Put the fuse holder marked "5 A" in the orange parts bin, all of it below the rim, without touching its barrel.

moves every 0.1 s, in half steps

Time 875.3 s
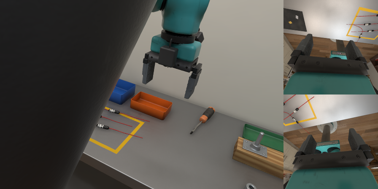C529 R522556358500600500587500451094 L415558439500600500588500453094

R500500500500500500492
R492502500
R478506502500498500489
R453512502
R424520503500496500492
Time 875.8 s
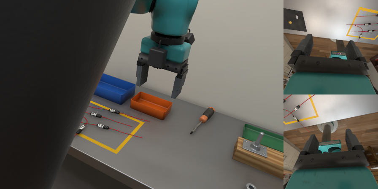C529 R515558359500600500588500452074 L415558439500600500588500453094

R408528503
R406532503500496500492
R408538503500496500500
R410542502500496502492
R412546502500496502500
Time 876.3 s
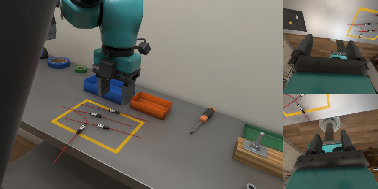C529 R490568360500600500590500456054 L414558439500600500588500453094

R414550503500496502492
R417556505500496502500
R424560503500496500492
R426566502500496500500
R431572503500496502492
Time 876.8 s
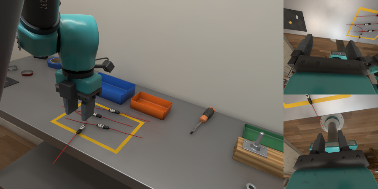C529 R469584361500600500591500459034 L414558439500600500588500453094

R436578502500496502500
R442582500
R453578502500496500500
R461572502
R471556501500496502500
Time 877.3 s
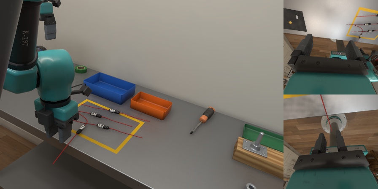C529 R455604361500600499593499462030 L414558439500600500588500453094

R484536500
R492520500
R498508500500498500500
hold
hold
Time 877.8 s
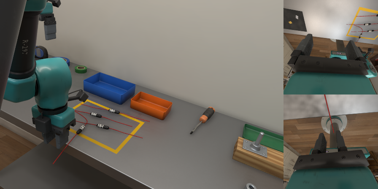C529 R454608361500600500593500464030 L414558439500600500588500453094

R500502500502500500484
R502508500508500498500
R505516497513500495500
R505522495517500494500
R503522495515498494500
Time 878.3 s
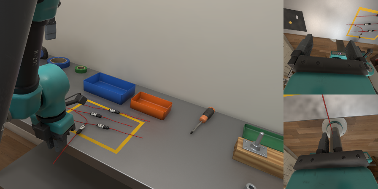C529 R455612361504599510593500464014 L415558439500600500588500453094

R501522496514498497500
R501524496514500497500
R501524496514500497500
R501524498514498497500
R500526500512498497500
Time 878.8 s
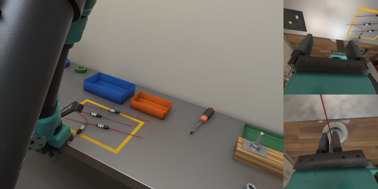C529 R455618360508597522594500465014 L415558439500600500588500453094

R500524500508500498500
R500516500
R500508500
R500504502
hold
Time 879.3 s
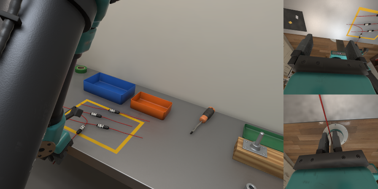C529 R455621360509597524593500464014 L415558439500600500588500453094

hold
hold
R500500500500500500486
hold
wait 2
R500496500
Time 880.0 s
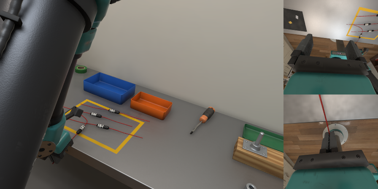C529 R455621360509597524593500464002 L414558439500600500588500453094

R500490500
R501478504
R502468510
R504454517
R508442525
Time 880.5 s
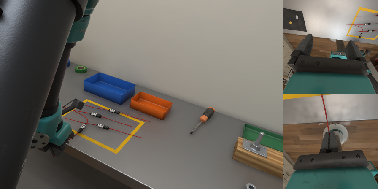C529 R456614362509597524594500465002 L415558439500600500588500453094

R511434534
R513430544
R513428552
R512428563500502498500
R512428571498504500500
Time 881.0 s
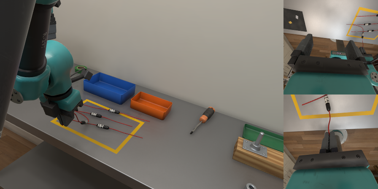C529 R459596375509597524593500464002 L415558439500600500588500453094

R510426572496504501500
R510424570496504501500
R504418565496506501500
R504416555496506501500
R505410544496504501500
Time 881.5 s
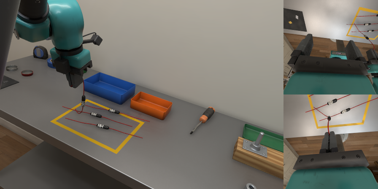C529 R461574392507598519592501460002 L414558439500600500588500453094

R509410537494504501500
R516412531494506501500
R525424527496506501500
R539434525497504503500
R553448530497504503500
